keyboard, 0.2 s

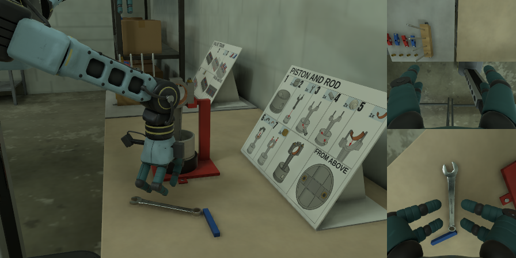R -71 379 668, 0 100 0, 35 0 94, 28, tips 19 -23 109, 19 22 109, -19 22 109, -19 -22 109. L -266 -6 1401, 0 100 0, 22 0 -98, 112, tips 19 66 131, 19 -66 131, -19 -66 131, -19 66 131. Base. Camera 416, 0 33 95, 100 0 0

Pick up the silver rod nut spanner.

R> d1 f10 s1 x10 thumb 0 6 -3 index 0 -9 -5 middle 0 -9 -5 ring 0 10 -5
